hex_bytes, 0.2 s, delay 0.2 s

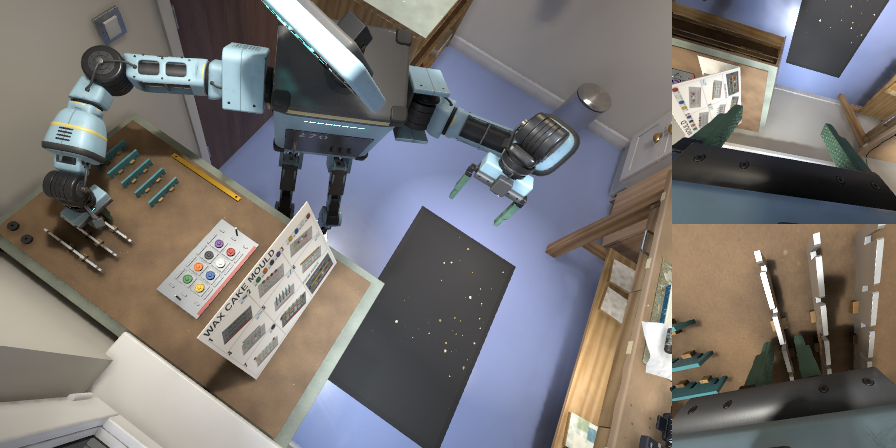R -510 1085 433, 1 100 -1, -55 0 -84, 30. L 460 695 375, -17 94 -29, 86 0 -52, 110. Base. Camera 1974, 16 90 40, 98 -18 0

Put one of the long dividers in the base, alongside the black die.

8007FE805800800800FFF800800800800800800000800800800
